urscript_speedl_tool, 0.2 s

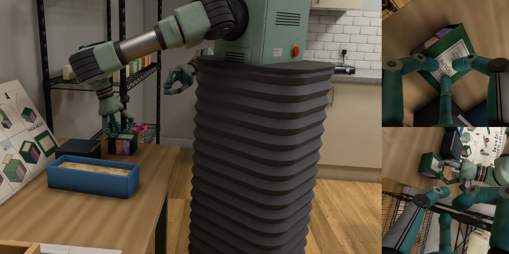R -84 261 1331, -62 52 -59, -74 -63 24, 10, tips 0 0 147, 16 10 108, -17 9 108. L -245 414 1226, 34 94 -3, 94 -34 -9, 23, tips 0 20 133, 17 -9 132, -17 -9 132. Base. Camera 1258, 1 29 96, 100 -4 0

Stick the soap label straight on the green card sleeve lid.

speedl(in_tool([0.000, 0.000, 0.000, 0.00, 0.00, 0.00]), a=5) # right
rq_move(237) # right
set_thumb([0.000, 0.000, 0.000]) # right
set_index([0.000, 0.000, 0.000]) # right
set_middle([0.000, 0.000, 0.000]) # right
speedl(in_tool([0.002, 0.021, -0.057, 0.20, -0.02, -0.01]), a=5) # left
rq_move(212) # left
set_thumb([0.000, 0.000, 0.000]) # left
set_index([0.000, 0.000, 0.000]) # left
set_middle([0.000, 0.000, 0.000]) # left
set_base([0.000, 0.000, 0.00])
